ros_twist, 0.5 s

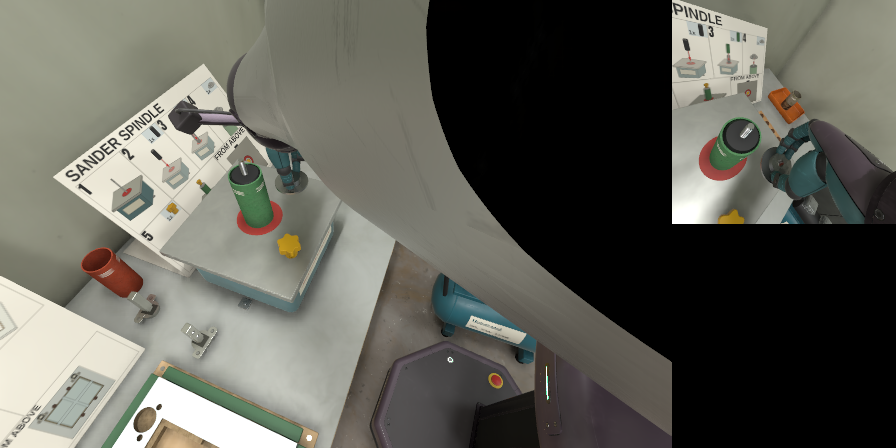R 553 -77 258, 0 0 -100, 47 -88 0, 24, tips 15 27 124, 23 66 125, 6 66 125, -10 41 57, -22 41 52. Base. Camera 316 226 617, 27 -54 -80, -90 -43 -1

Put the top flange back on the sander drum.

twist: {linear: {x: 0.094, y: 0.051, z: 0.102}, angular: {x: 0.00, y: 0.00, z: 0.00}}
gripper: {position: 0.009}
thumb: {thumb_x: 0.000, thumb_y: 0.000, thumb_z: 0.000}
index: {index_x: 0.000, index_y: 0.000, index_z: 0.000}
middle: {middle_x: 0.000, middle_y: 0.000, middle_z: 0.000}
ring: {ring_x: -0.002, ring_y: 0.002, ring_z: -0.002}
little: {little_x: 0.000, little_y: 0.000, little_z: 0.000}
cmd_vel: {linear: {x: 0.000, y: 0.000}, angular: {z: 0.000}}
